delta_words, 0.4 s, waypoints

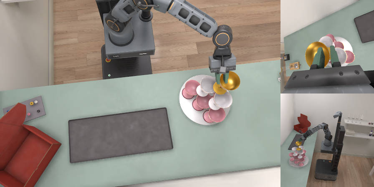R 352 807 283, 19 71 -68, -97 22 -4, 20. Base. Camera 1165, 0 96 26, 100 0 0

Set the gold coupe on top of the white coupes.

R left 16 up 47 away 53 B500500500
